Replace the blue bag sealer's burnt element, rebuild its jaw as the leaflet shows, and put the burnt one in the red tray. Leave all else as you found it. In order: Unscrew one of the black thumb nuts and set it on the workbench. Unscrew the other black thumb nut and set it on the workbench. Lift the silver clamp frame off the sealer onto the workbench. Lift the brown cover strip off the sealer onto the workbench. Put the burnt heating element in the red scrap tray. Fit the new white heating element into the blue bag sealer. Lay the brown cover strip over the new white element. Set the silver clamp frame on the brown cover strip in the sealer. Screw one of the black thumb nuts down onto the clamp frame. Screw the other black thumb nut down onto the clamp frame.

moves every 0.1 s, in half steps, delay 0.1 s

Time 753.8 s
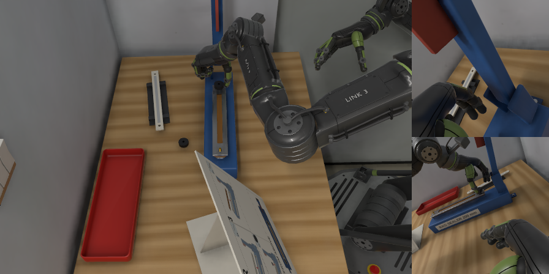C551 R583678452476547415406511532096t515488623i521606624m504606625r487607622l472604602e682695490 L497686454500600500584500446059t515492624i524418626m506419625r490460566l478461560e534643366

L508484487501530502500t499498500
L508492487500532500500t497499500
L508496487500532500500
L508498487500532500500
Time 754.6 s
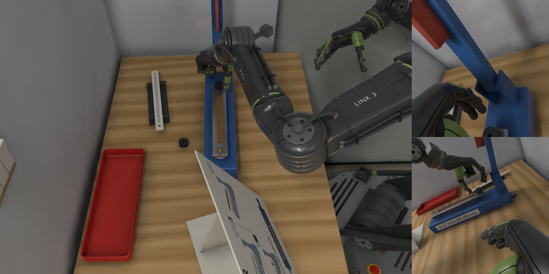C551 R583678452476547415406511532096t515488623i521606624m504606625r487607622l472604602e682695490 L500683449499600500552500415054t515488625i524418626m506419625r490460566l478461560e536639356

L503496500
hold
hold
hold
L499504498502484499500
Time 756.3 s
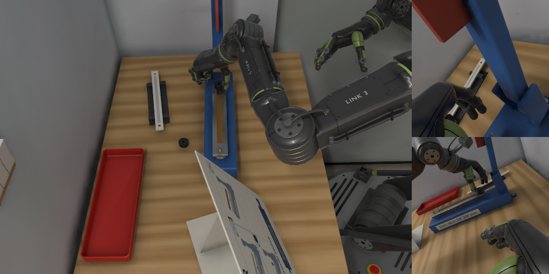C551 R583678451476547415406511532096t515488623i521606624m504606625r487607622l472604602e682695490 L495688452501600500590499457061t511495624i524418626m506419625r490460566l478461560e535645366

L484494519t505489500
L478496511t503487500
L476496500t499486500
L477496489t496488499
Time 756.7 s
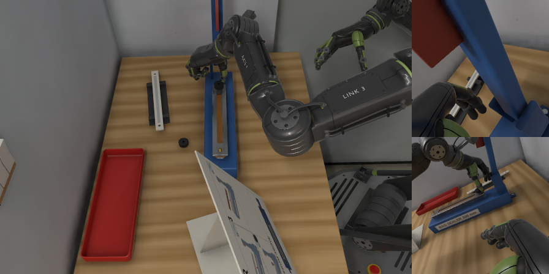C551 R583678452476547415406511533096t515488623i521606624m504606625r487607622l472604602e682695490 L492688456501600501590499457056t521489624i524418626m506419625r490460566l478461560e534645370

L483496480t494492499
L493498473t492498499
L503498473498504501500t492502500
L515500479498516501500t493506501
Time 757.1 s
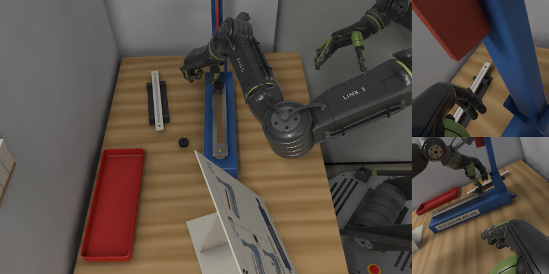C551 R583678452476547415406511532096t515488623i521606624m504606625r487607622l472604602e682695490 L489688452501600501590500457043t518476623i524418626m506419625r490460566l478461560e534644368

L523500488500526500500t495510501
L529500496500520500500t497513501
L530500500t500515501
L526490498t503514501
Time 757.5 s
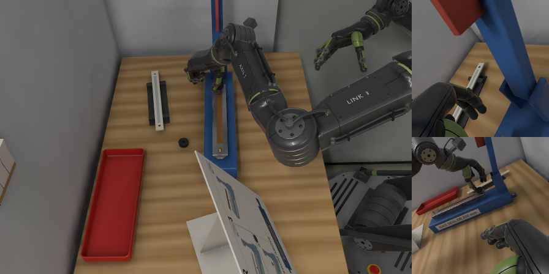C551 R583678451476547415406511532096t515488623i521606624m504606625r487607622l472604602e682695490 L492688450500600500585500447048t509481623i524418626m506419625r490460566l478461560e535643363

L518482494500504500500t505510501
L514476495500514500500t507505501
L511478495500526500500t503498500
L513486498500532500500t502495500
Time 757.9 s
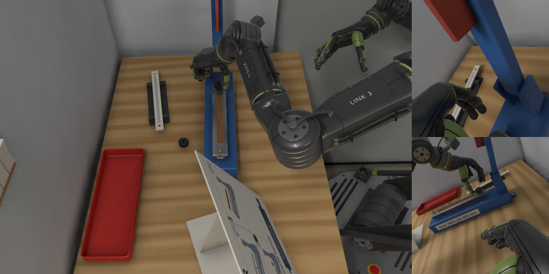C551 R583678452476547415406511532096t515488623i521606624m504606625r487607622l472604602e682695490 L495685449500600500581500441060t514494625i524418626m506419625r490460566l478461560e535642361

L513494498500532500500
L514498499500532500500t500497500
L513498498500532500500
L516498498500534500500
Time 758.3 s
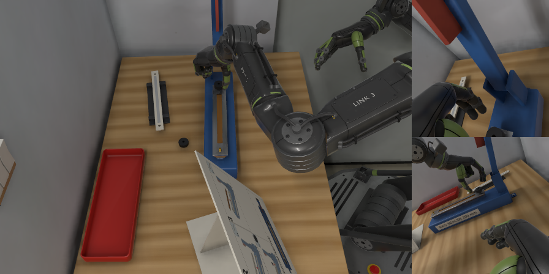C551 R583678452476547415406511532096t515488623i521606624m504606625r487607622l472604602e682695490 L498684449500600500564500423055t515489624i524418626m506419625r490460566l478461560e536640358

L514496499500530500500
L509496499500518500500
hold
hold
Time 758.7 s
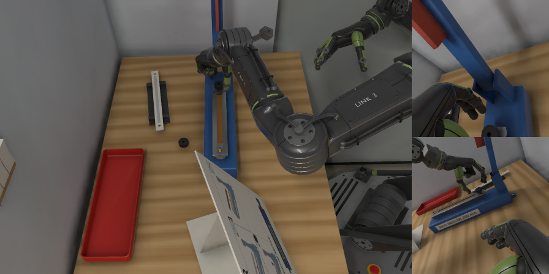C551 R583678452476547415406511532096t515488623i521606624m504606625r487607622l472604602e682695490 L500684448500600500549500413055t515488624i524418626m506419625r490460566l478461560e536639356

hold
L497504500500484500500
L492510496500468500500
L493512493500462500500
L493510493501462502500
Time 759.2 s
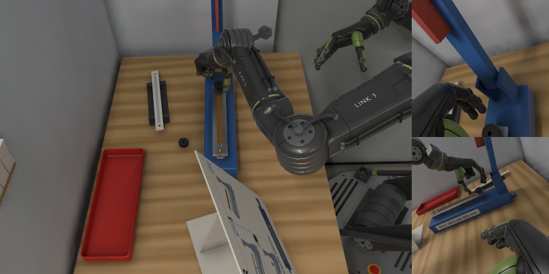C551 R583678452476547415406511532096t515488623i521606624m504606625r487607622l472604602e682695490 L499685448501600500559500419055t515488624i524418626m506419625r490460566l478461560e537639356

L492510499501462502500
L488510504500462500500e494508522
L487506509498462501500
L485500513498464501500
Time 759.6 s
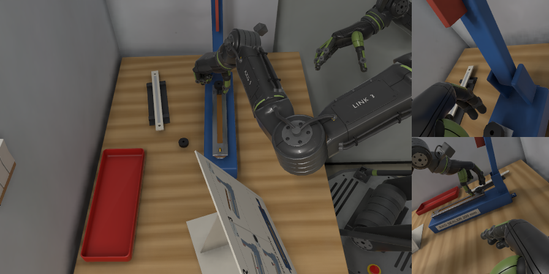C551 R583678452476547415406511532096t515488623i521606624m504606625r487607622l472604602e682695490 L496688447500600501579500439055t515488624i524418626m506419625r490460566l478461560e536642358

L496498518500474500500
L505496521500486500500t500499500
L506494525t503496500
L501496529
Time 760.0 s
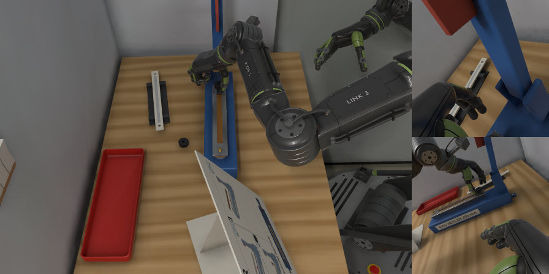C551 R583678452476547415406511532096t515488623i521606624m504606625r487607622l472604602e681695490 L494688450500600500590500456058t510492624i524418626m506419625r490460566l478461560e535644365

L493496527t507491501
L484494522t508487501
L475496510t505484500
L472496496t500484500
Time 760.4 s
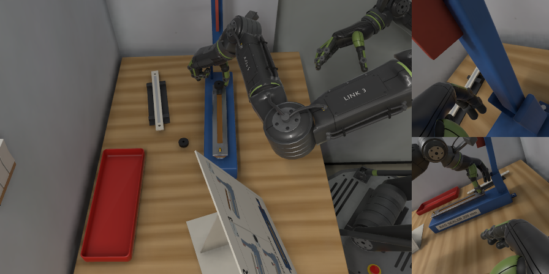C551 R583678452476547415406511533096t515488623i521606624m504606625r487607622l472604602e682695490 L494688455501600500590499456063t518496624i524418626m506419625r490460566l478461560e534645370

L478496484t496487499
L485498476t494493499
L497498472t493498500
L510498476500504500500t494503500
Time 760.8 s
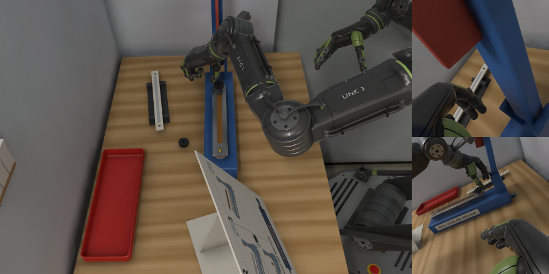C551 R583678452476547415406511533096t515488623i521606624m504606625r487607622l472604602e682695490 L489688453500600500590500457044t520478624i524418626m506419625r490460566l478461560e534644369

L521498485500514500500t495507501
L528500494498524501500t496511501
L531500502500520500500t498514501
L532500507t501516501
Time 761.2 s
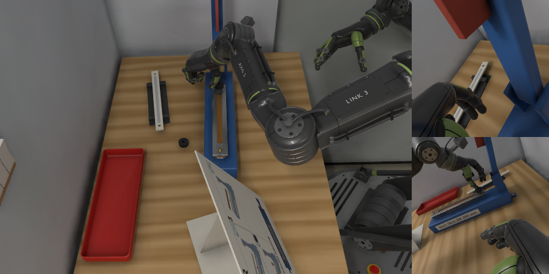C551 R583678452476547415406511532096t515488623i521606624m504606625r487607622l472604602e682695490 L491687450500600500586500449041t511475623i524418626m506419625r490460566l478461560e535643364

L528490504t505515501
L523480501500504500500t508511501
L516476498500514500500t508505500
L511480495500526500500t503498500
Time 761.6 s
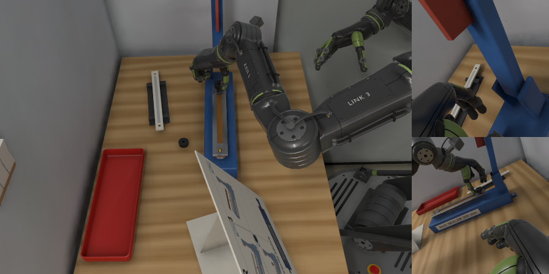C551 R583678452476547415406511532096t515488623i521606624m504606625r487607622l472604602e682695490 L495686450500600501584500445059t513492624i524418626m506419625r490460566l478461560e535643362

L509486496500532500500t500495500
L509492496500532500500t499494500
L512496496500532500500
L512498496500532500500
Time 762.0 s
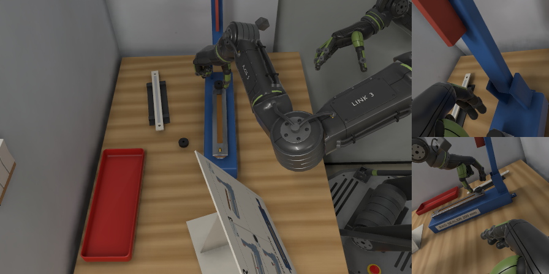C551 R583678452476547415406511532096t515488623i521606624m504606625r487607622l472604602e682695490 L497683449500600500570500429056t515490624i524418626m506419625r490460566l478461560e536640359

L512498496500532500500e502486486
L510498497500530500500
L506496498501520502500
hold
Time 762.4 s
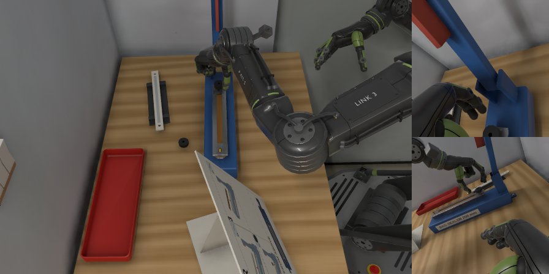C551 R583678452476547415406511532096t515488623i521606624m504606625r487607622l472604602e682695490 L499683448500600500551500414054t515488624i524418626m506419625r490460566l478461560e536638356

hold
hold
hold
L506508501499500498500t500495500i500505500m500505500
L506518501
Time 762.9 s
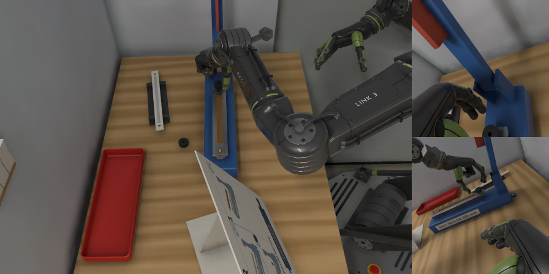C551 R583678452476547415406511532096t515488623i521606624m504606625r487607622l472604602e682695490 L499683448500600500549501413054t515488624i524419626m506419625r490460566l478461560e536638356

L506518501i500505500m500505500
L503512500t500496500i500506500m500505500
L503506500t500496500i500506500m500505500
Li500506500m500505500
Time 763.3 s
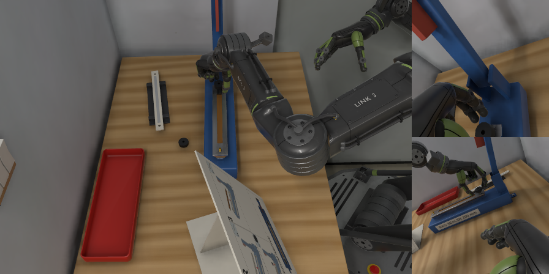C551 R583678452476547415406511532096t515488623i521606624m504606625r487607622l472604602e682695490 L500688448500600500548500413042t515482624i524426626m506425625r490460566l478461560e537639356

Lt500496500i500506500m500505500
Lt500496500i500506500m500505500
Lt500496500i500506500m500505500
L502498499t500496500i500506500m500505500
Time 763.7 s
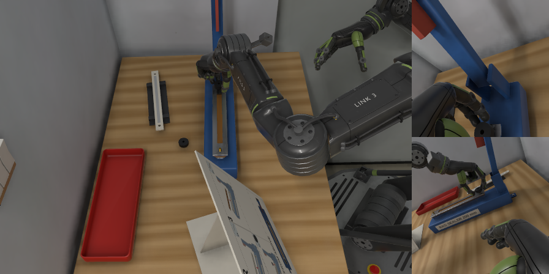C551 R583678452476547415406511532096t515488623i521606624m504606625r487607622l472604602e682695490 L500688448500600500548500413030t515478624i524433626m506432625r490460566l478461560e537639356

Lt500496500i500506500m500505500
Lt500496500i500502500m500505500
Lt500496500i499501499m500500499
Lt500496500m500499499
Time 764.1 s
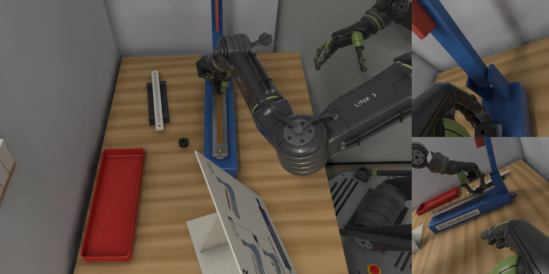C551 R583678452476547415406511532096t515488623i521606624m504606625r487607622l472604602e682695490 L500688448500600500548500413022t515473624i524437626m506436626r490460566l478461560e537639356

Lt500497499i499505499m500503499
L503498500500494500500t500493498i499509498m500507498r500500498l501499498
L503498500499462498500t500492498i499510498m500508498r500500497
L503498500497430500500t501490498m500508498l501499497
L503498498498408501500t502489497m499508497r500500497
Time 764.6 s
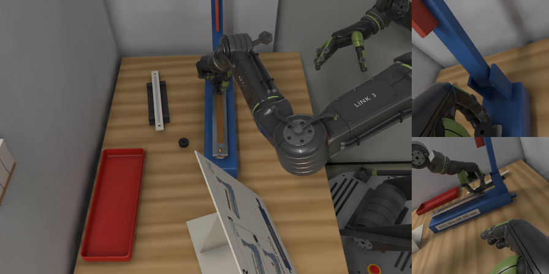C551 R583678452476547415406511532096t515488623i521606624m504606625r487607622l472604602e682695490 L500688449501600500558499418020t515472624i524438626m507436625r490459564l479460558e537640356

L503498498498394501500t502487496i498509497r500500497l500500498
L502498499498388501500m499508497l500500498
L503496500498386501500t501488497r500500497l500500498
L503494500498410501500l500499498
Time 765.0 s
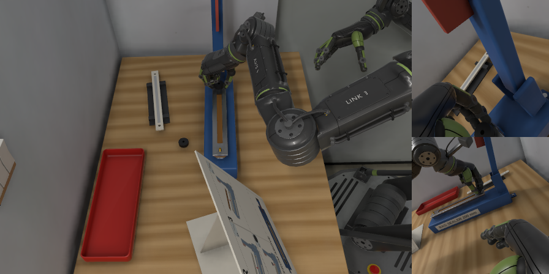C551 R583678452476547415406511532096t515488623i521606624m504606625r487607622l472604602e682695490 L500688448501600500598499479019t515472624i524439626m506437625r491460561l479460556e535646367

L503492500498456501500
L504490499498488501500t501486496r499499498l500499498
L503486498
hold
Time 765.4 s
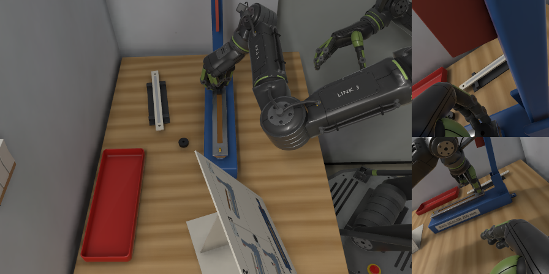C551 R583678452476547415406511532096t515488623i521606624m504606625r487607622l472604602e682695490 L500688448501600500598499520019t515472624i524439626m506437625r490459559l479459553e534650378

L503486500r500499498l500499498
hold
hold
L504488499t501490498i499506498m500506498r500499500
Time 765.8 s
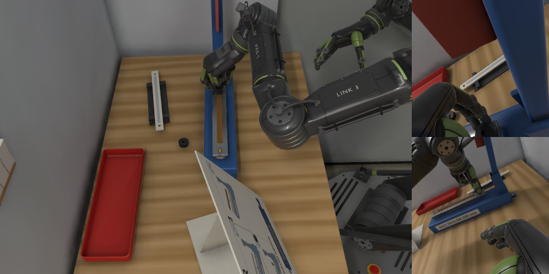C551 R583678452476547415406511532096t515488623i521606624m504606625r487607622l472604602e682695490 L500687448501600499598499520019t515472624i524439626m506437626r490458556l478458551e534650378

L504488499502502503500t500497499i500502499m500502499r500500501
Lt500501500i500499500m500499500l500500501
L504488499t500503500i500497500m500497500
Lt500505500i499495500m500495500
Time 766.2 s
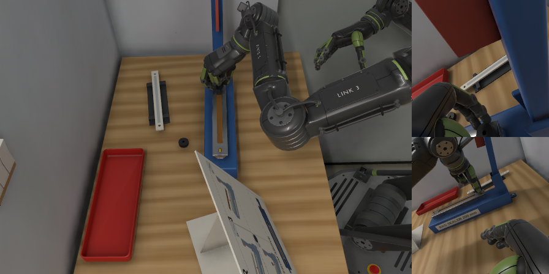C551 R583678452476547415406511532096t515488623i521606624m504606625r487607622l472604602e682695490 L500687448500600500598500519022t515473624i525437626m506435626r490458557l478458551e534650378

L503498500498508501500t500510500i500487499m500489499r500501504l500501501
L501502502498546501500t500506500i499487499m500492499l501503503
L503502500500588500500i499493499l500501503
L505498496500608500500i499500500r500502503l501501505
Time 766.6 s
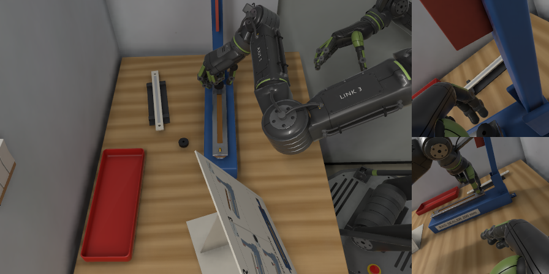C551 R583678452476547415406511532096t515488623i521606624m504606625r487607622l472604602e682695490 L500687449500600500600500496041t515481624i524424625m506426625r490459560l478460554e534649374

L505496496500610500500r500502503l501501504
L504496499502604499500r500501503l501501504e508460440
L503498500502594499500r500500502
L501496502503572500500
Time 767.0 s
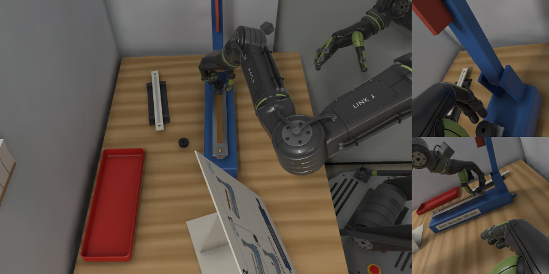C551 R583678451476547415406511532096t515488623i521606624m504606625r487607622l472604602e682695490 L500687448500600499568499427040t515481624i523426625m506425625r490461564l479461558e537642358

L501496502503536500500r500499501l500500501
Lr500499501
Lr500499501
Lr500500501
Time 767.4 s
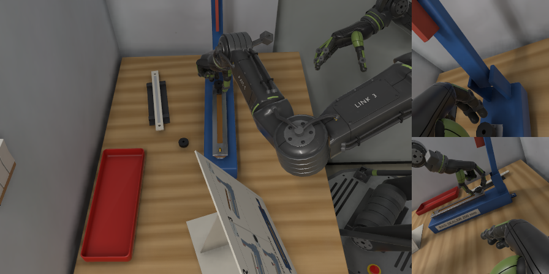C551 R583678452476547415406511532096t515488623i521606624m504606625r487607622l472604602e682695490 L500686448500600500549500413040t515481624i523426625m506425625r490460565l479461560e537639355

Lt500496500i500505500m500504500
hold
Lt500496500i500505500m500504500
Lt500496500i500505500m500504500
Li500505500m500504500
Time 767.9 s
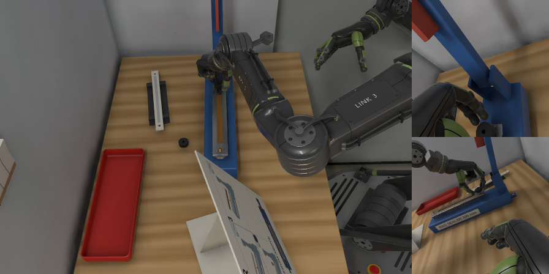C551 R583678452476547415406511532096t515488623i521606624m504606625r487607622l472604602e682695490 L500687448500600500549500413033t515477624i523430625m506429625r490460566l479461560e537639355

Lt500497500i500505500m500504500
Lt500496500i501500500m500504500
Li500499500m500504500
Lt500496500m500502500
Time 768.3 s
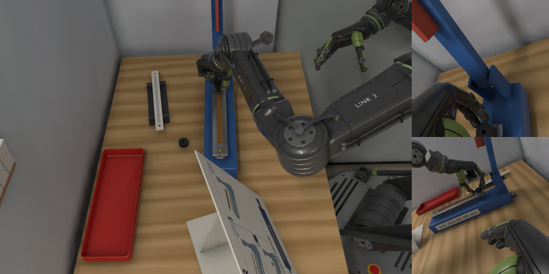C551 R583678452476547415406511532096t515488623i521606624m504606625r487607622l472604602e682695490 L500686448500600500549500413025t515474624i524434626m506433625r490460566l479461560e537639355

Lt499496500m500499500
Lt499500500i500502500m500501500
Lt500496499i500504499m500504499r500500499l500500499
Lt501495499m500505499r500500497l501500497
Lt501494498i499504499m500505498
Lt501493498i499504499m500505498r500500497
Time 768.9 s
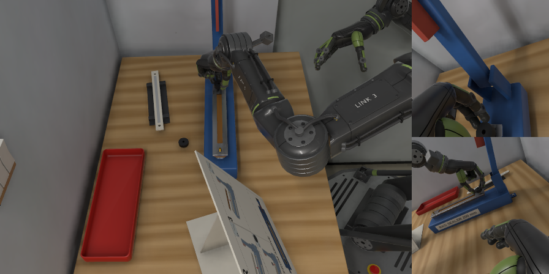C551 R583678452476547415406511532096t515488623i521606624m504606625r487607622l472604602e682695490 L500687448500600500549500413021t515471624i524434625m506435626r490460564l479461558e537639355

Lt501491498m500505498r500500497l500500497
Lt501492498
Lr500500497
Li500505499r500500497l501499498
hold
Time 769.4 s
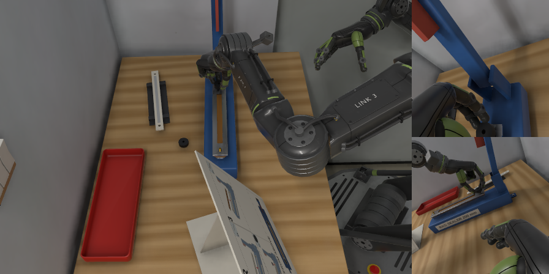C551 R583678452476547415406511532096t515488623i521606624m504606625r487607622l472604602e682695490 L500687448500600500549500413021t515470624i524434625m506435625r491460560l479461555e537639355

Lr500499498l500499498
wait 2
Li499504499r499499499l500499499
L503498500500484500500
L503498500500450500500
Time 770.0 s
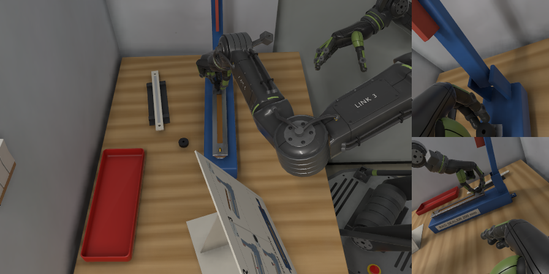C551 R583678452476547415406511532096t515488623i521606624m504606625r487607622l472604602e682695490 L500687448500600500550500414021t515470624i524434625m506435625r490459557l479459552e537639355

L503496500500420500500r500499499l500499499
L503496500500402500500t502491498i499505499m500506498
L501498502500392500500t501489497i499506498r500498499
L501496502498388501500t501488496i499507498m500507497
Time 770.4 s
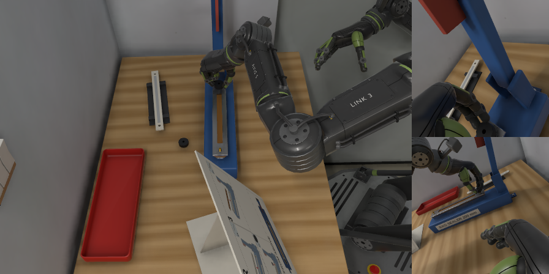C551 R583678452476547415406511532096t515488623i521606624m504606625r487607622l472604602e682695490 L500687448500600501591500458020t516470624i524434625m506435625r490458556l478458551e536643360

L501496502498392501500
L501494502500428503500m500506498
L502492499498472501500
L502488499
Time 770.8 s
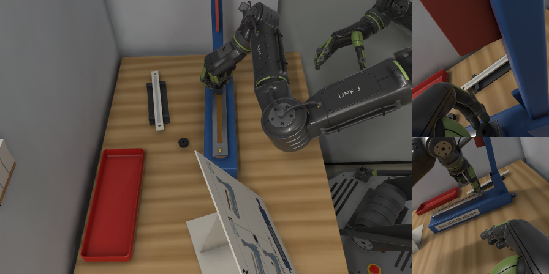C551 R583678452476547415406511532096t515488623i521606624m504606625r487607622l472604602e682695490 L500686448499600501598501519020t516471624i524435625m506436625r490457556l478458551e535650377

L502488499t501489498i499505499m500505499
Lt500492498i499503499m500504499
Li499504499
hold
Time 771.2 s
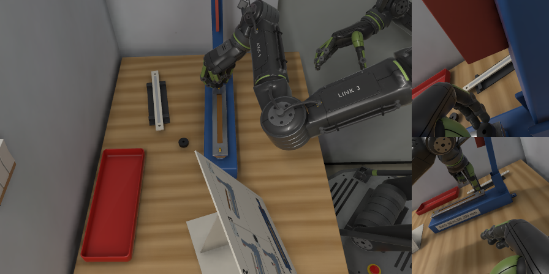C551 R583678452476547415406511532096t515488623i521606624m504606625r487607622l472604602e682695490 L500685448500600500598500520020t516470624i524434625m506436625r490457556l478458551e534650378

hold
L518484494500502500500e496490491
L534476485500506500500
L557500473500512500500
L579536465500514500500
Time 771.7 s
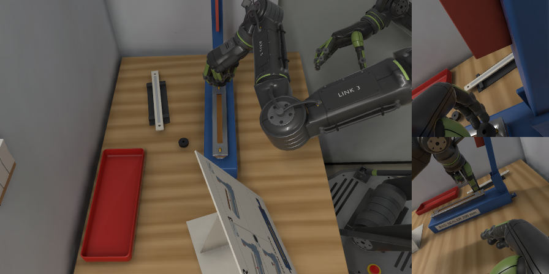C551 R583678452476547415406511532096t515488623i521606624m504606625r487607622l472604602e681696490 L503683447500600500598500517020t516471624i524435625m506436625r490457556l478458551e534648376

L588554461500516500500
L588556461499516498500
L583556462499516498500
L575558468499514498500e521510458
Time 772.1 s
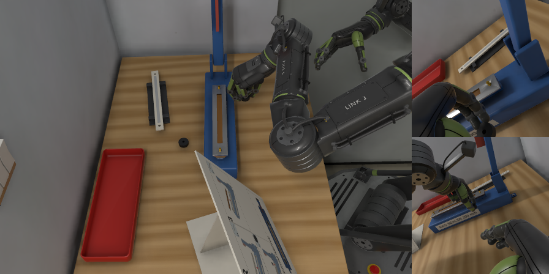C551 R583678452476547415406511532096t515488623i521606624m504606625r487607622l472604602e681695490 L520692439499600500600501506020t516471624i524435625m506436625r490457556l478458551e538652365

L548556480500510500500
L520550493
L506530498499500498500
L503508500
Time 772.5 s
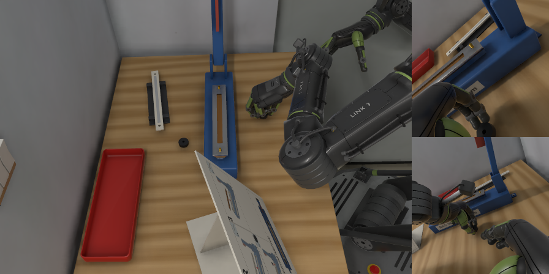C551 R583678452476547415406511532096t515488623i521606624m504606625r487607622l472604602e682695490 L531705434499600500600501499020t516471624i524435625m506436625r490457556l478458551e542655358

L501498502
hold
Lt500494498i499503499m500503498
Lt500498500i500501500m500501500
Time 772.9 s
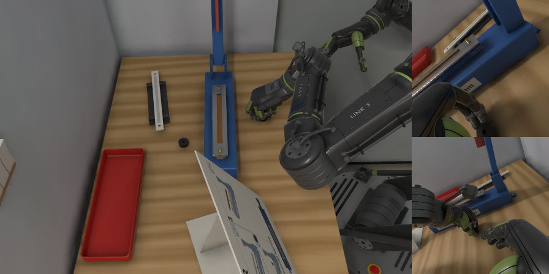C551 R583678452476547415406511532096t515488623i521606624m504606625r487607622l472604602e682695490 L531706434500600500600500499020t516471624i524435625m506436625r490457556l478458551e543656359

L501496502t500501500i500499500m500499500
L503494500t500503500i500497500m500497500
L503488500t500505500i500495500m500495500
L502460499t500517500i500484500m500482500r500502504l501502502
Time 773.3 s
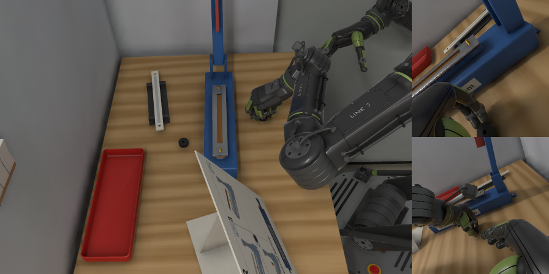C551 R583678452476547415406511532096t515488623i521606624m504606625r487607622l472604602e682695490 L531706434500600500600500499024t516472624i524433625m506434625r490457556l478458551e543656359

L496430498t500517500i500484500m500482500r500501504l500501503
L483424493m500487500r500502507l501502506
L465434486498500501500r500500504l500501503
L442448475r500500504
